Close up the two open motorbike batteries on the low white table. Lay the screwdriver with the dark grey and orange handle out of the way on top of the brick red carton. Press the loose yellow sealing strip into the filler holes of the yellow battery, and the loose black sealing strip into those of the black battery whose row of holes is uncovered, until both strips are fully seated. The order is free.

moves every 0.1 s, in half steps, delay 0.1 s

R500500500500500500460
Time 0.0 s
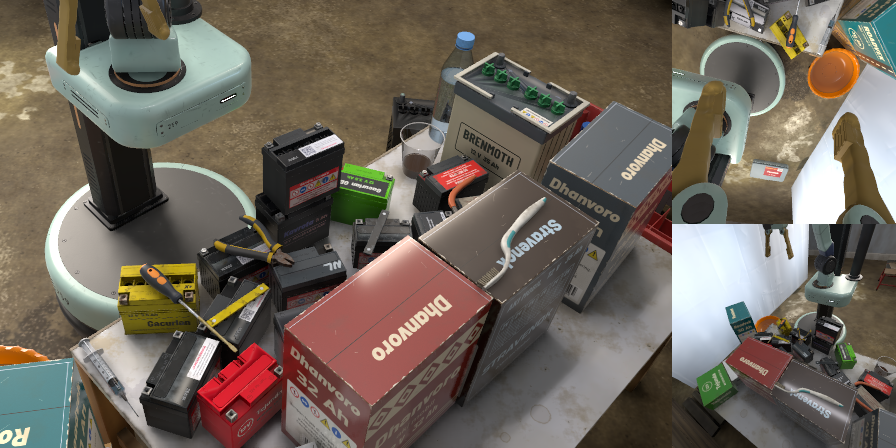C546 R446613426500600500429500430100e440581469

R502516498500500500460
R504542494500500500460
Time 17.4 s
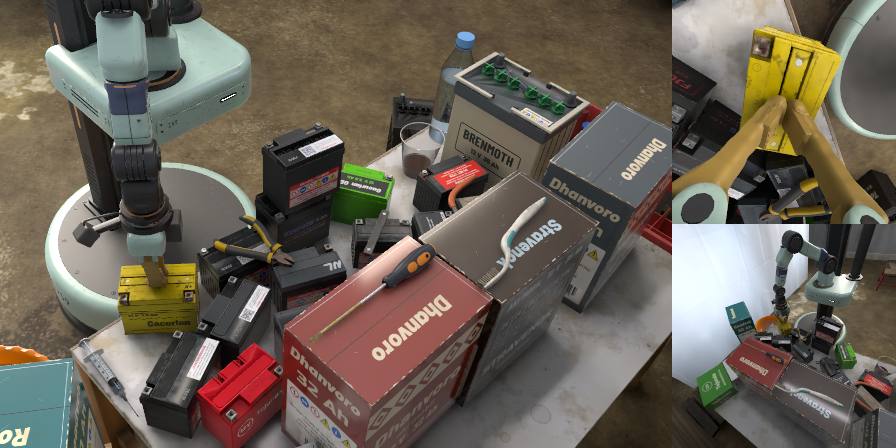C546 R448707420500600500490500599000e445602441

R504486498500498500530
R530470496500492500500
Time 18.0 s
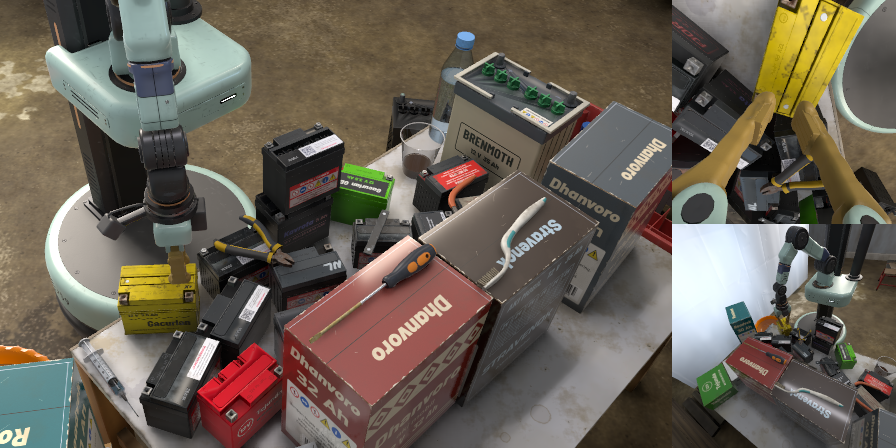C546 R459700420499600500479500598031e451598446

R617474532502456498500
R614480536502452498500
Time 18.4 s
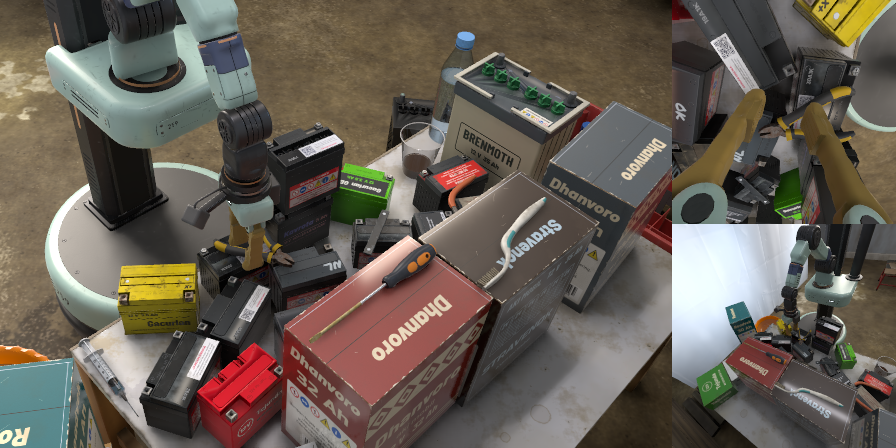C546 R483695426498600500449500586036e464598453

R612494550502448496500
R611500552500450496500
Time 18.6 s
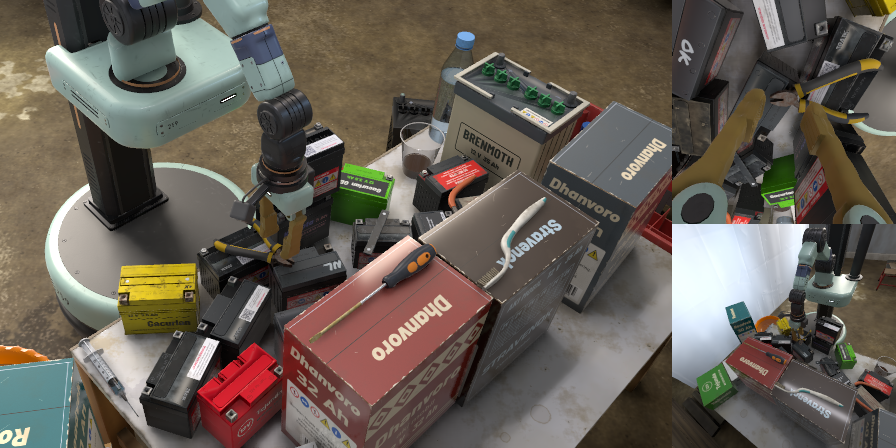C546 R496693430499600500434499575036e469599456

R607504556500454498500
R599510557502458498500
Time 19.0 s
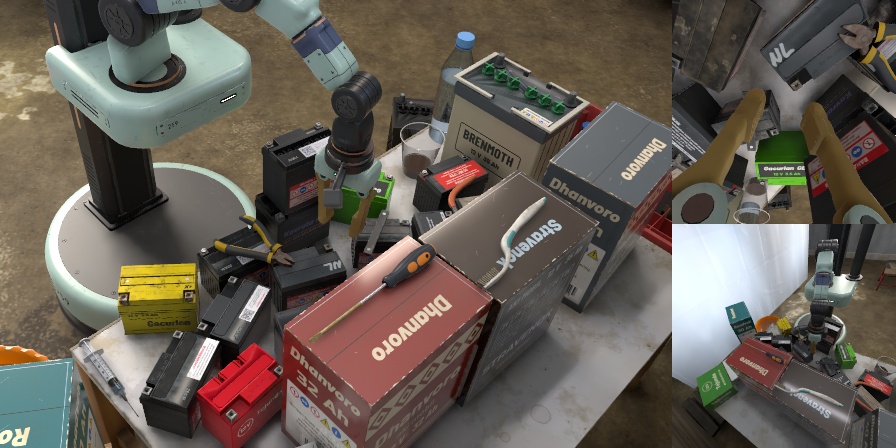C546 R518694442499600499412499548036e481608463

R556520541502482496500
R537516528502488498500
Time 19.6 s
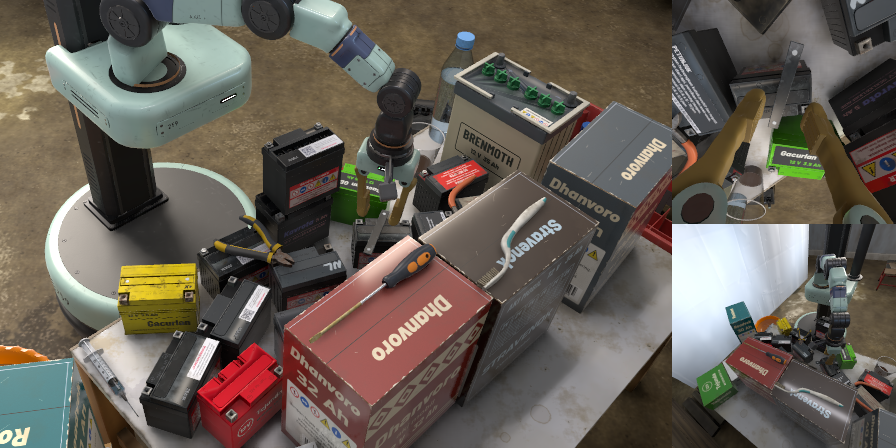C546 R531699452500600499406500533036e488619468

hold
R500520500500500500486
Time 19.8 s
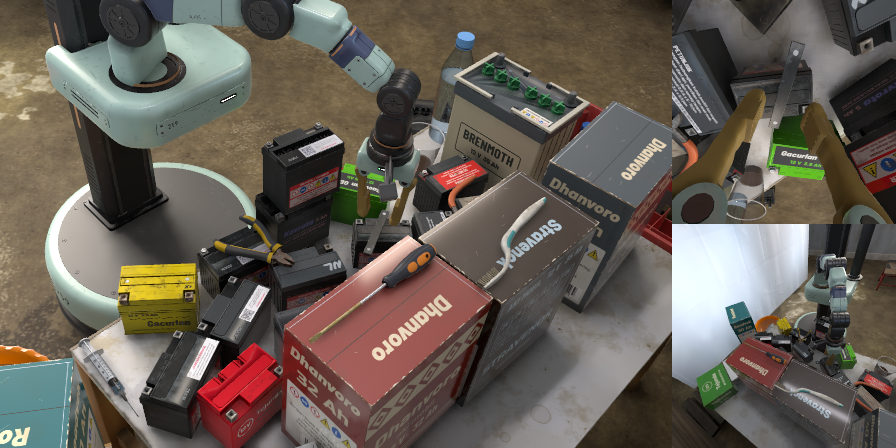C546 R532699452500600500406500533036e488619468

R500540500
R500546498
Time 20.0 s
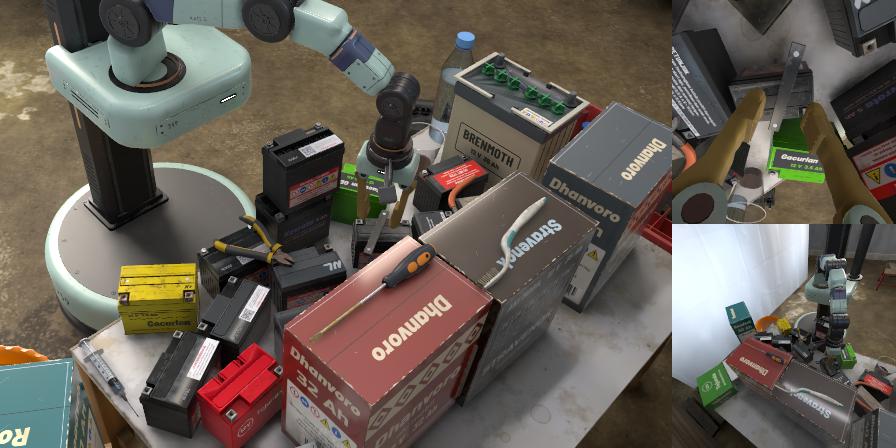C546 R532702452500600500406500533036e488620468

R500542498
R500532500
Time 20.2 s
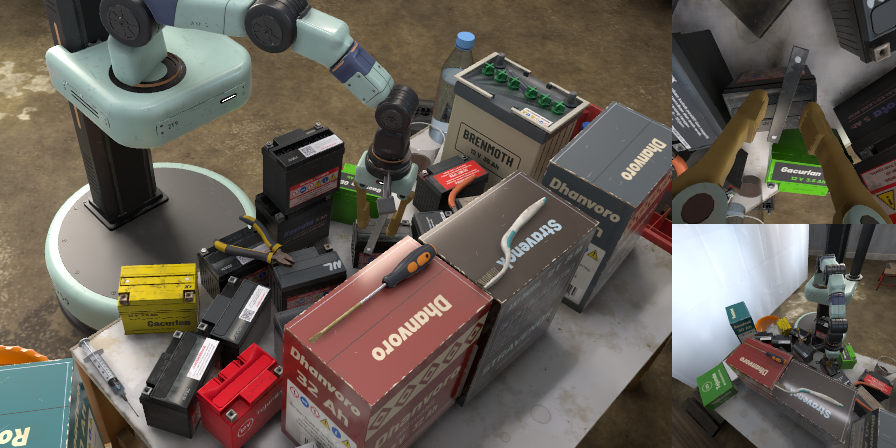C546 R532707452500600500406500533023e489624467

R500520500
R500510500
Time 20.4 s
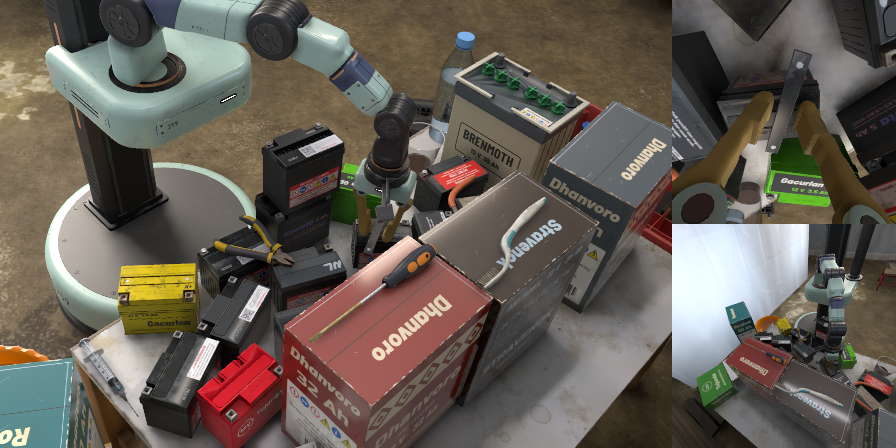C546 R532710452500600500406500533022e490626467

hold
hold
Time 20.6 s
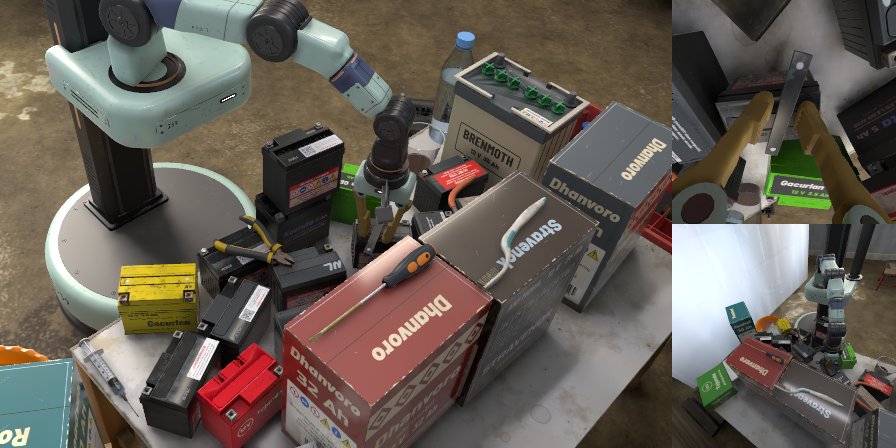C546 R532710452500600500406500533022e490627467

R500504500500500500490
R500504500500500500490
R500504500500500500490
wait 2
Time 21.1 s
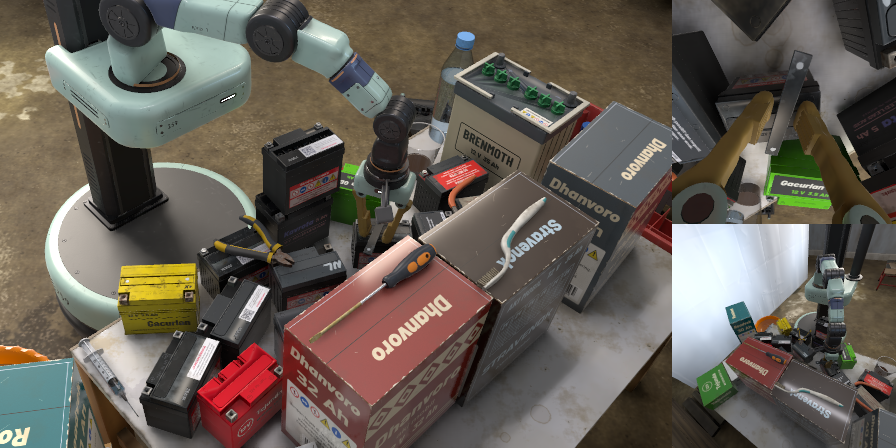C546 R532710452500600500406500533022e490627467

R500502500500500500496
hold
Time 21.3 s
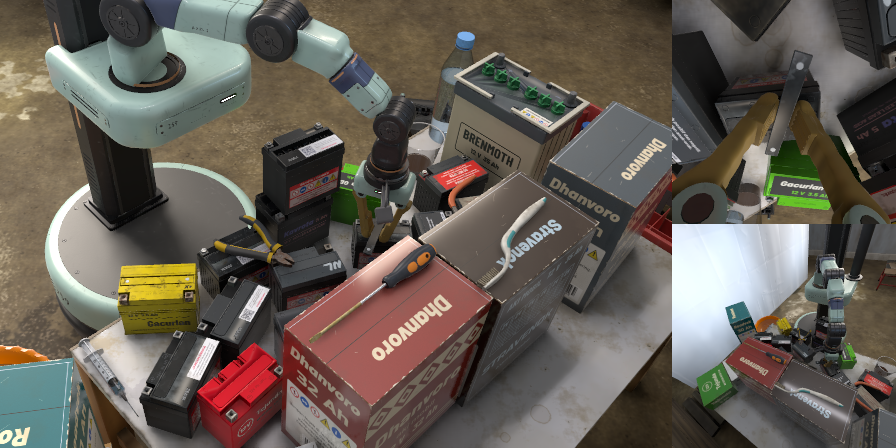C546 R532710452500600500406500533013e490627467

R500502500500500500496
hold
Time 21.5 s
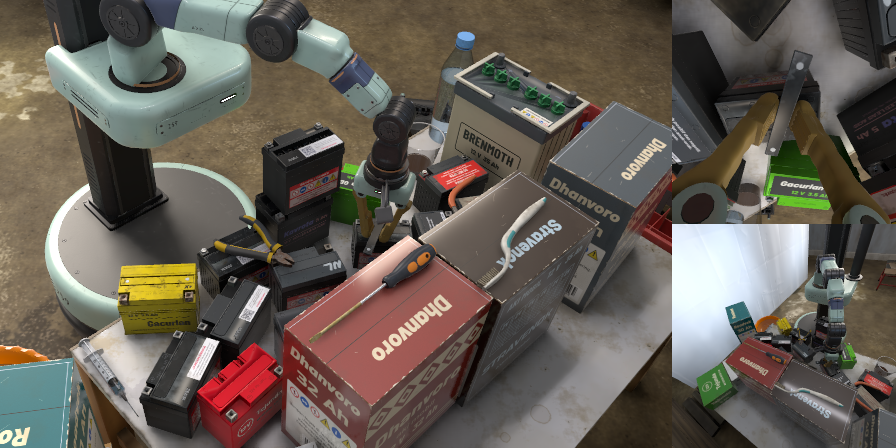C546 R532710452500600500406500533013e490627467

hold
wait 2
R500474500500504500500
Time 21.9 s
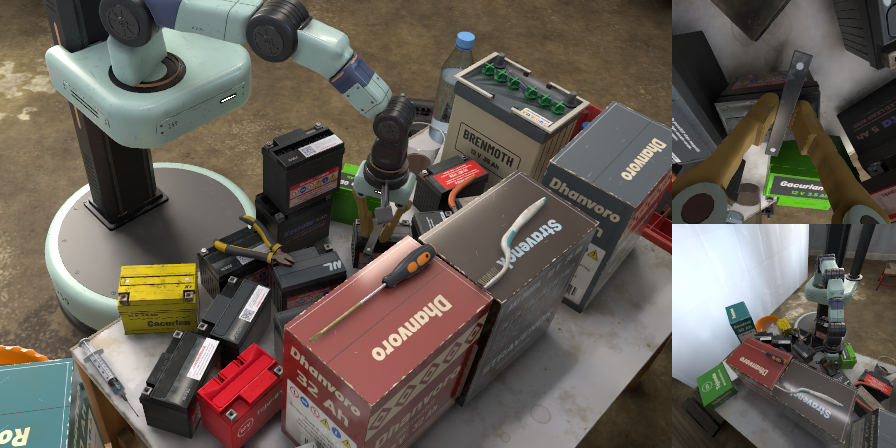C546 R532710452500600500406500533012e490627467

R496444502500508500500
R488414505500516500500
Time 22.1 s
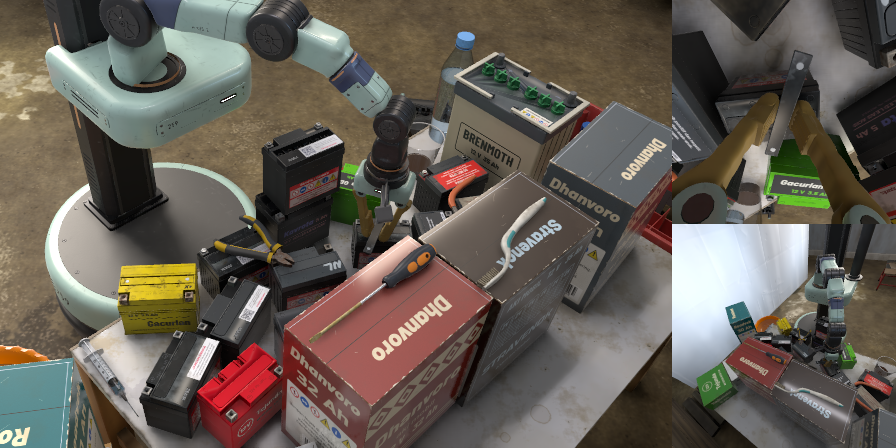C546 R532709452500600500406500534012e489625467

R478398509502526500500
R469390512502532502500
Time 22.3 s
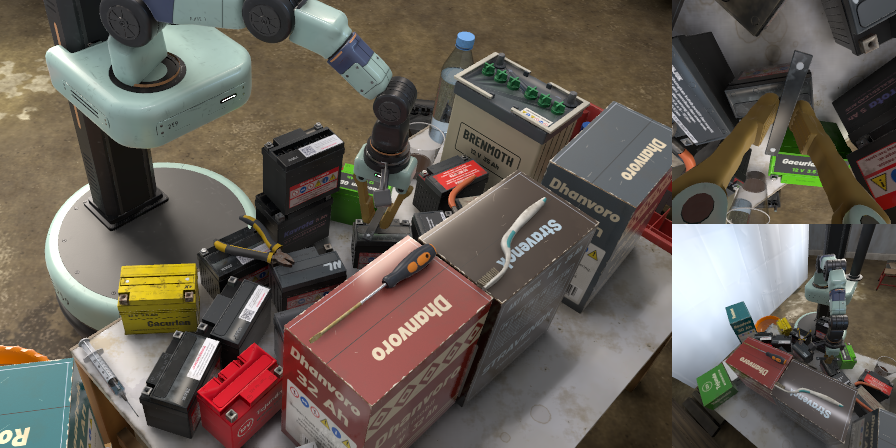C546 R531700452501600499408501539012e488617468

R461390516502538502500
R451394522500540502500
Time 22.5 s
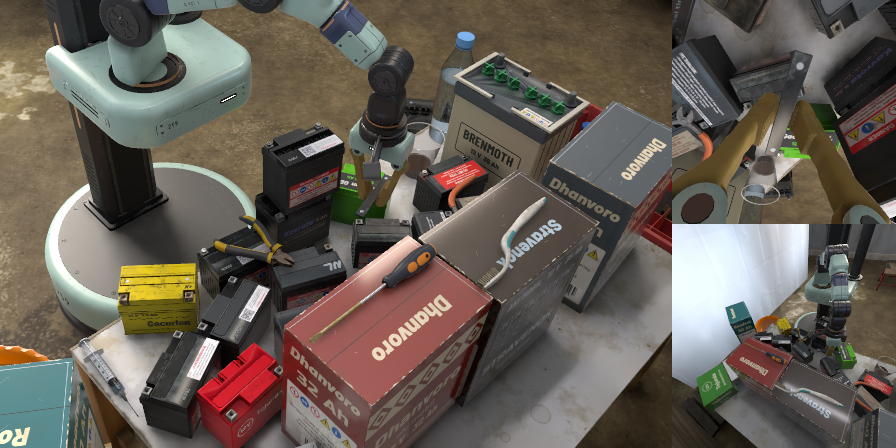C546 R528688453501600500413501550012e484608469

R441400525500540502500
R434414529502536502500
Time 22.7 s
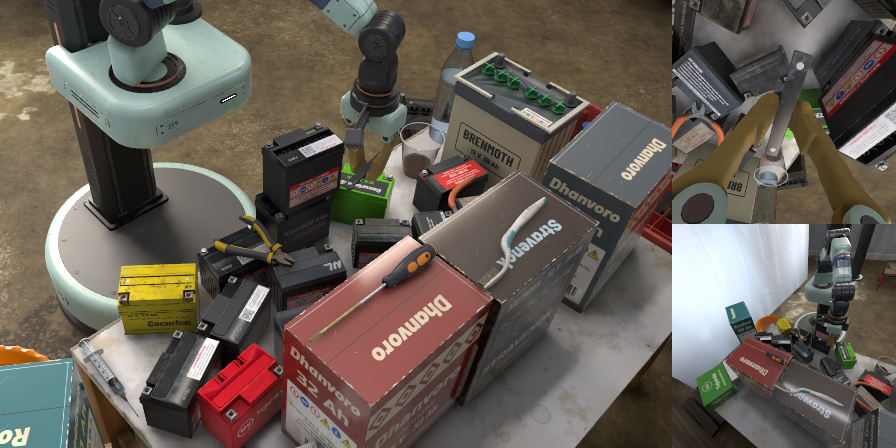C546 R523677455501600500421501562012e478598472

R430430530502530504500
R434454529502524504500
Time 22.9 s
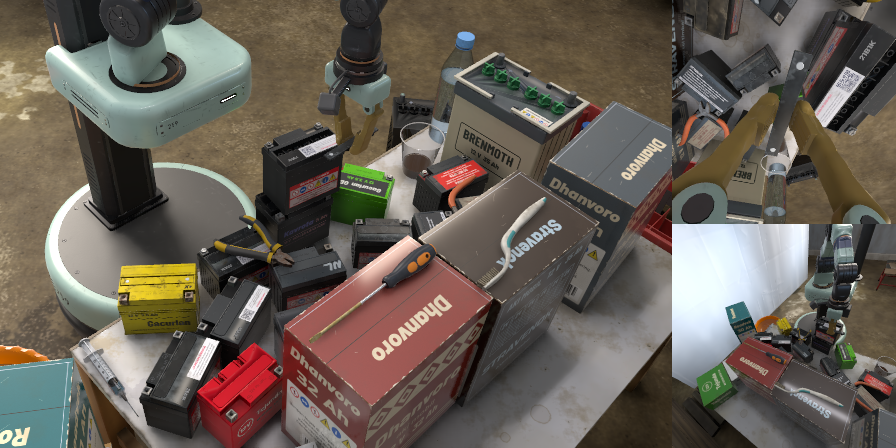C546 R516667458501600500431501572012e470590475

R443474525502516502500
R459490518502510502500
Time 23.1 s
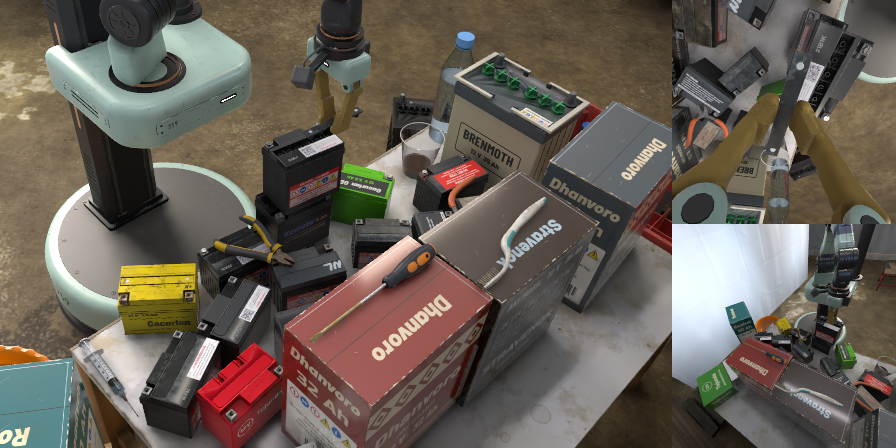C546 R509661462501600500437501578012e463585477

R473498513
R486502505500502502500
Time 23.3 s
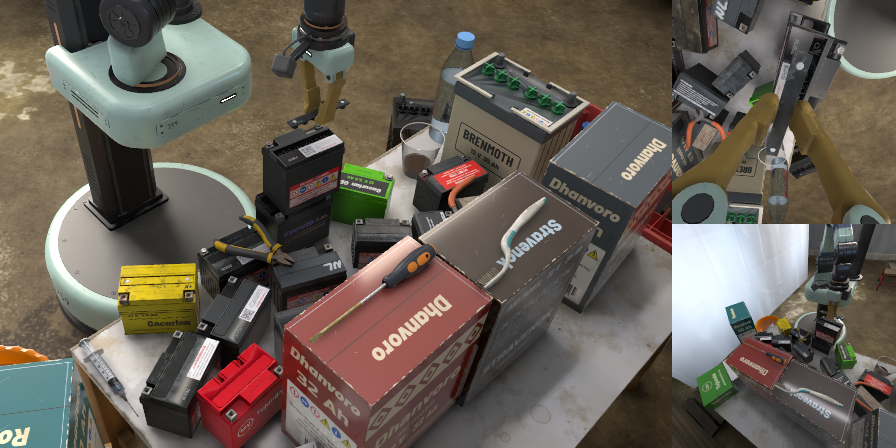C546 R504660464501600500441501580012e459583479

hold
R500500500
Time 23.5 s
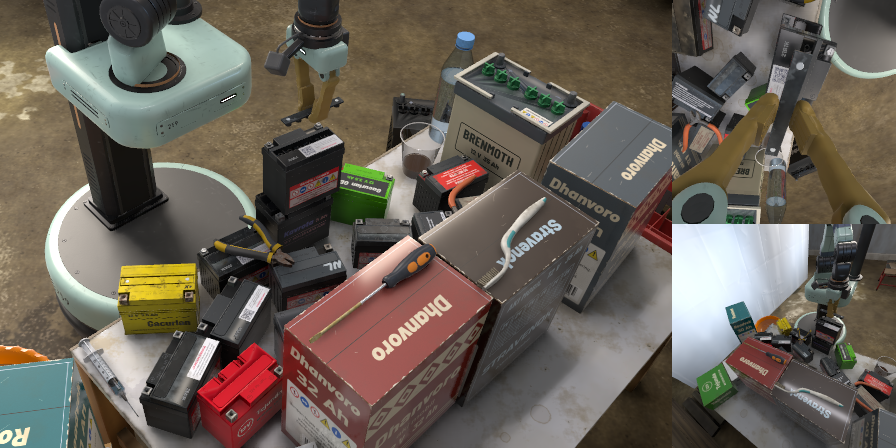C546 R503660464500600500441500581012e457583479

hold
R500504502
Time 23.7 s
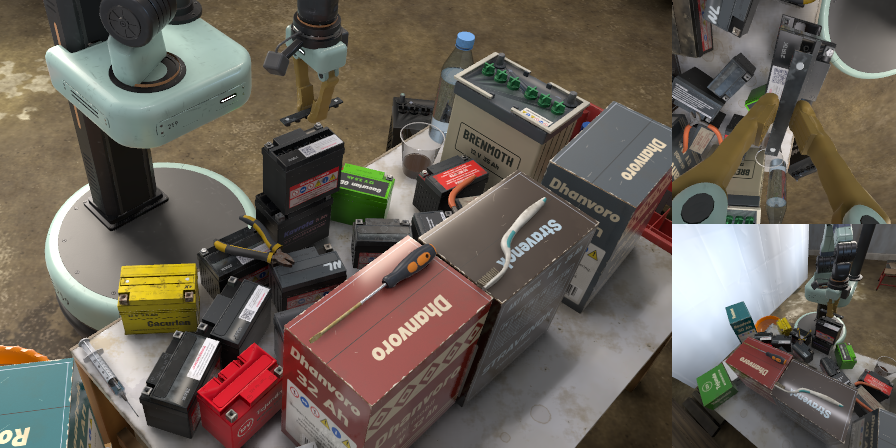C546 R502660464500600500441500581012e458583479

R494526506
R487548511
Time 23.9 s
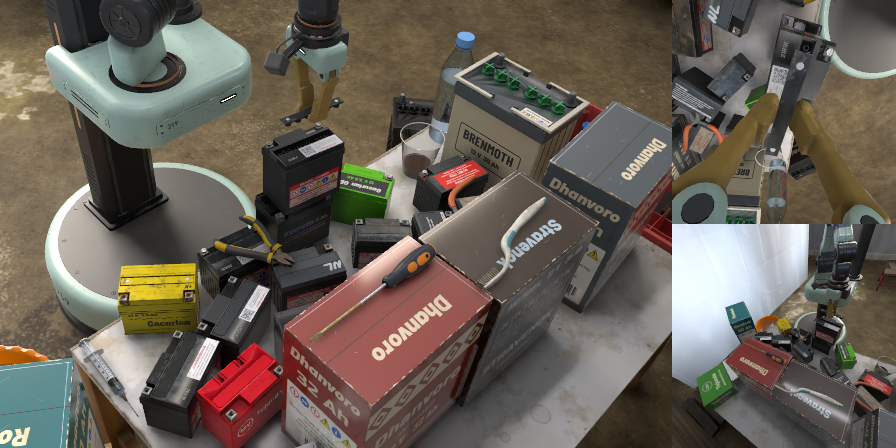C546 R503661465500600500441500581012e458583479

R487556511
R490554507
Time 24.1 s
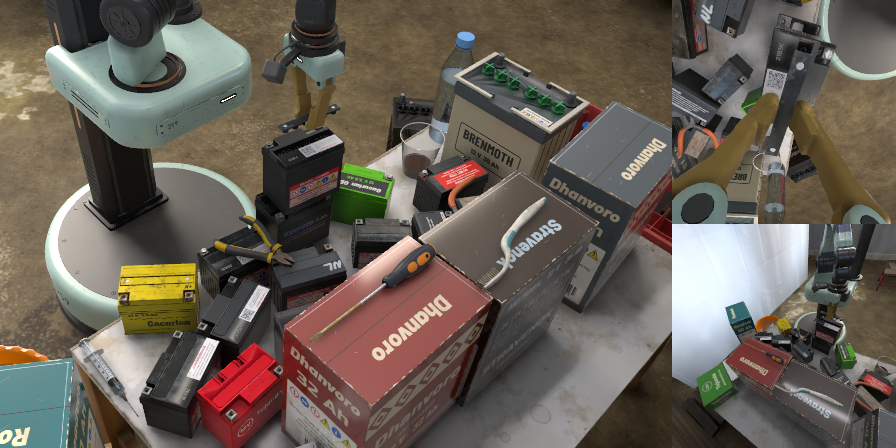C546 R501666466500600500441500581012e458583479

R494540504
R498524502500500500510
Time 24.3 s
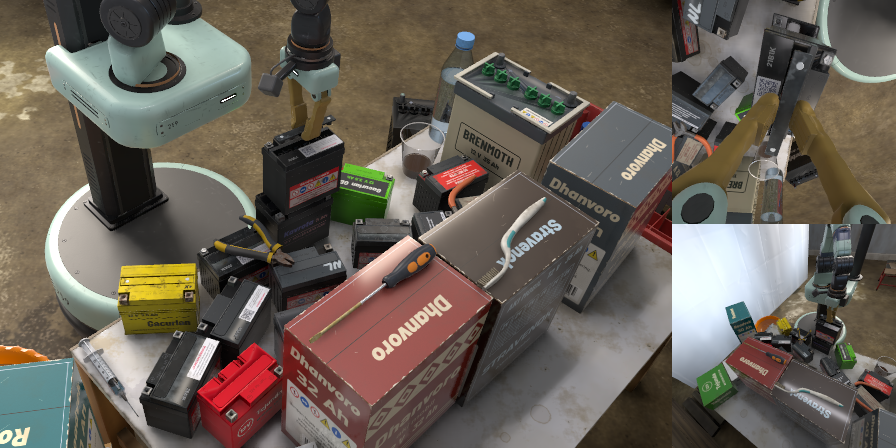C546 R500672467500600500441500581012e460584479

R500512502500500500507
hold
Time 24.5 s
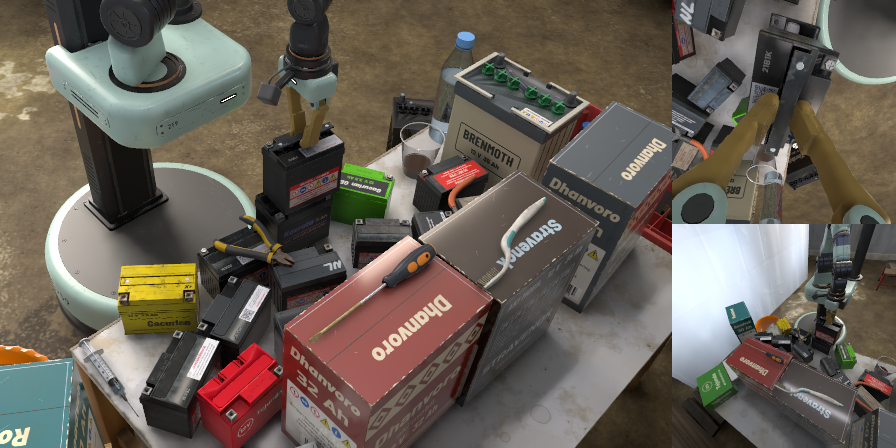C546 R500675467500600500441500581012e462584479

hold
hold
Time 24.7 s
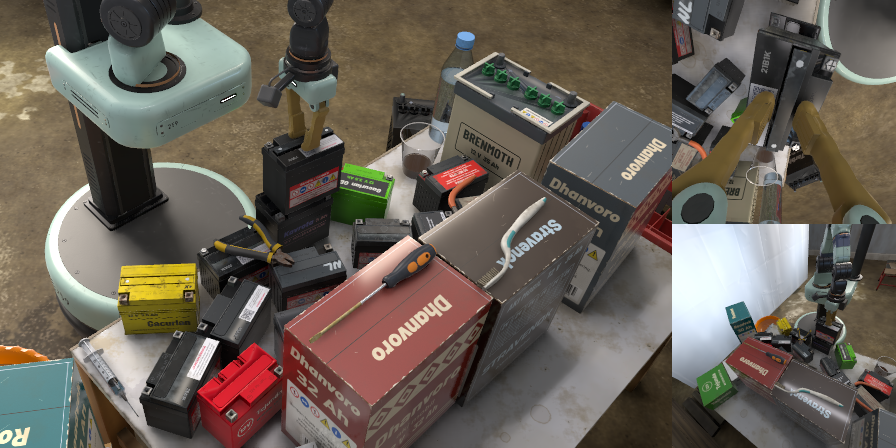C546 R500675467500600500441500581022e462585479

R500496498
R500492498500500500481
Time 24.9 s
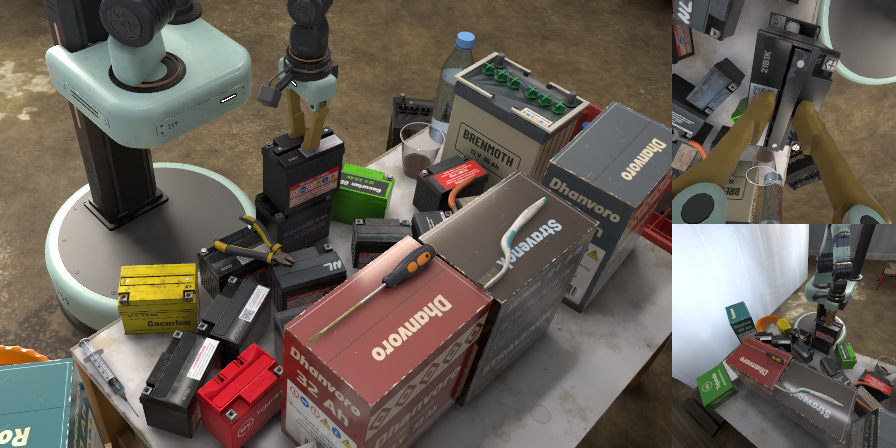C546 R500675467500600500441500581019e462585479

R500494500
hold
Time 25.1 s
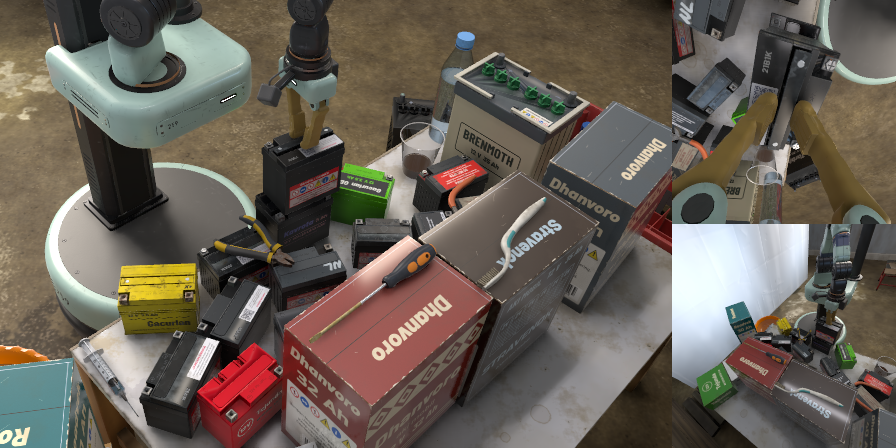C546 R500674467500600500441500581005e461584479

hold
hold
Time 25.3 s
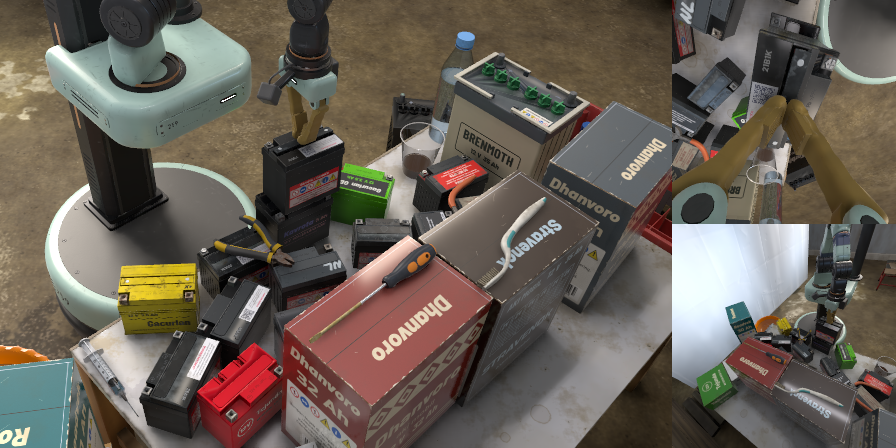C546 R500674467500600500441500581000e461584479

hold
R500506500
R500512498
R500514498
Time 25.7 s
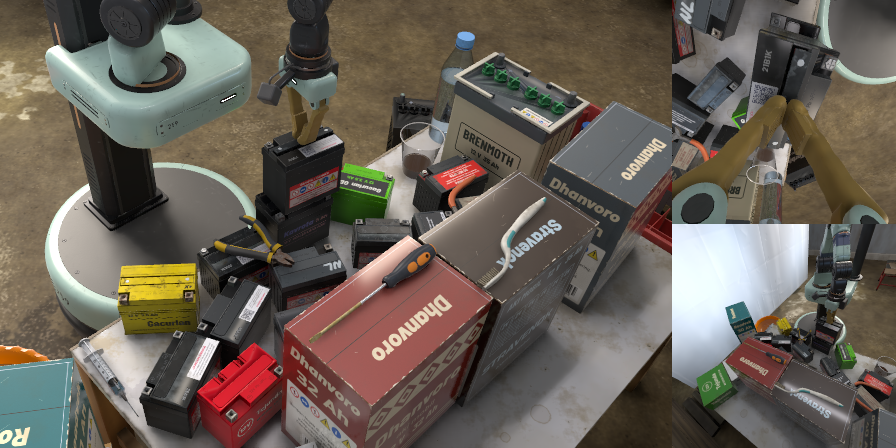C546 R500675467500600500441500581000e462584479

R498518500
R500522500
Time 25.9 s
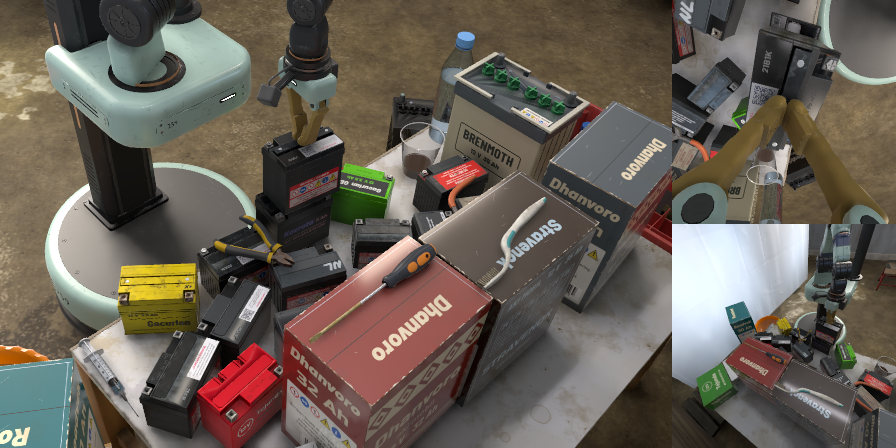C546 R500675467500600500441500581000e462584479

R500526500
R500528498
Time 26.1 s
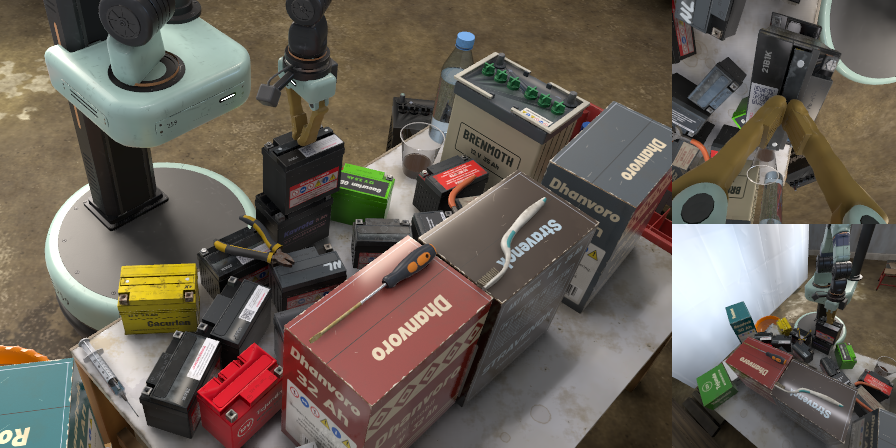C546 R500675467501600500441501581000e462584479

hold
R504502498500500500500
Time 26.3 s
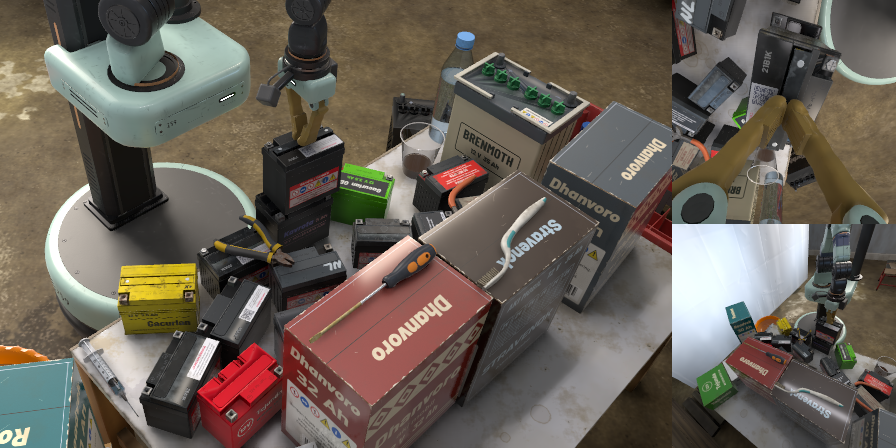C546 R500675467501600499441501581000e462584479

hold
hold
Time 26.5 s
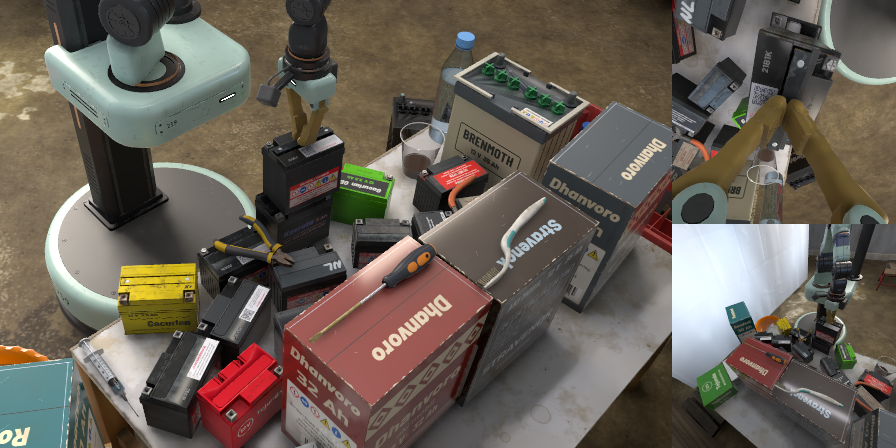C546 R500675467501600499441501581000e462584479

hold
hold
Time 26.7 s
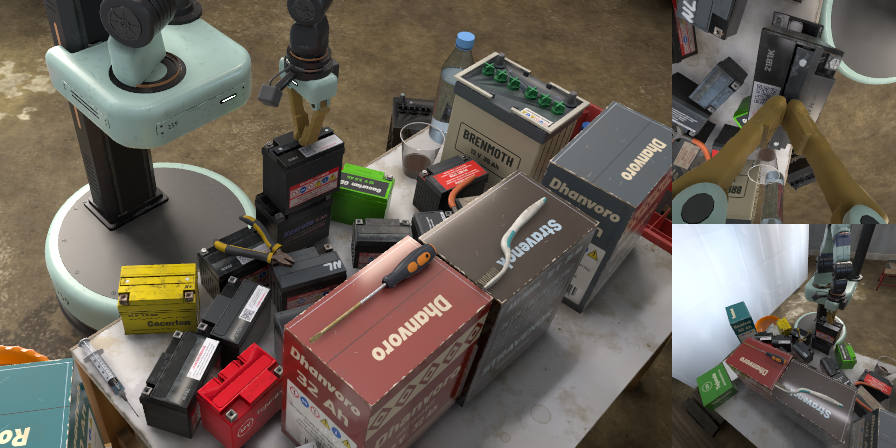C546 R501675467501600499441501581000e462585479

hold
R498504498
hold
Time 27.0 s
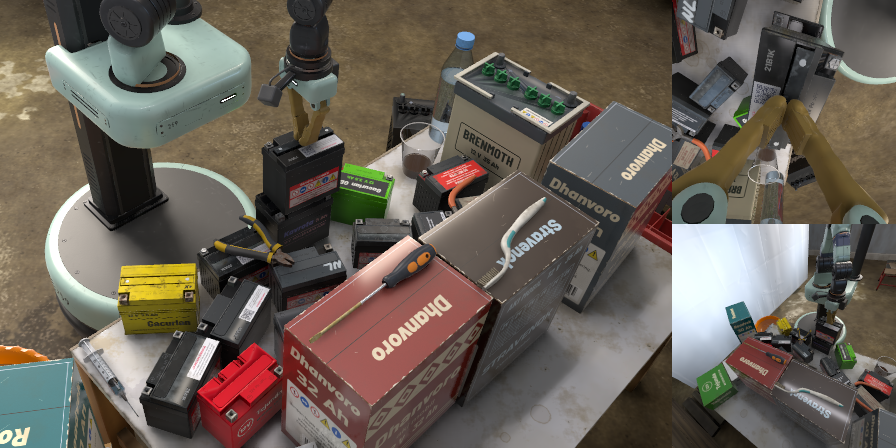C546 R501675467501600499441501581000e462584479

hold
R500502498
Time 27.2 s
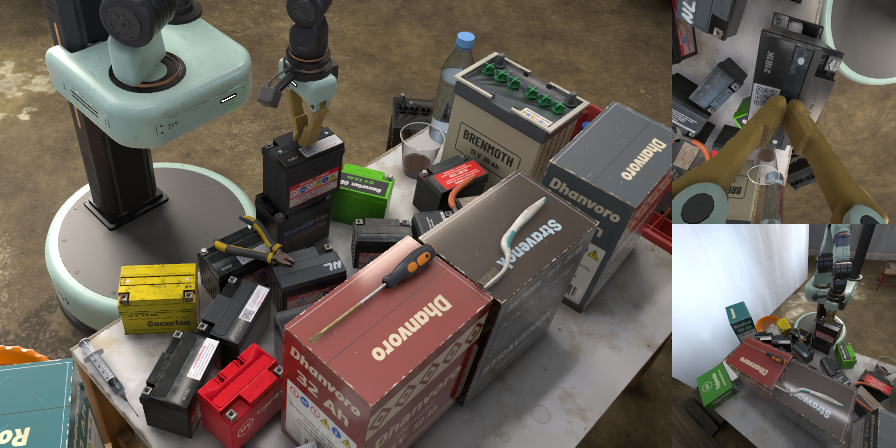C546 R500675467501600499441501581000e462584479

R500502498
R500500498
